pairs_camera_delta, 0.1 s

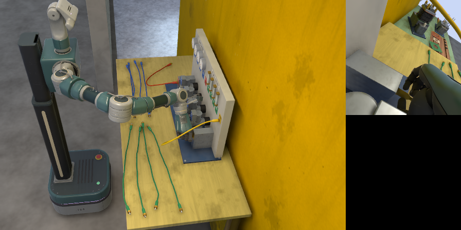R 77 113 1673, 10 70 70, 16 68 -71, 8, tips 17 31 106, 18 63 108, 6 44 74, -10 40 66, -22 39 59. Base. Camera 1295, 5 -73 -68

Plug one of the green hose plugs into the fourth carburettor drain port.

position x=-1 y=-2 z=-1 grip=+1 thumb thumb_x=+0 thumb_y=+0 thumb_z=+0 index index_x=+0 index_y=-1 index_z=+0 middle middle_x=+0 middle_y=+0 middle_z=+0 ring ring_x=+0 ring_y=+0 ring_z=+0 little little_x=+0 little_y=+0 little_z=+0 | base forward=+0 left=+0 turn_left=+0.0
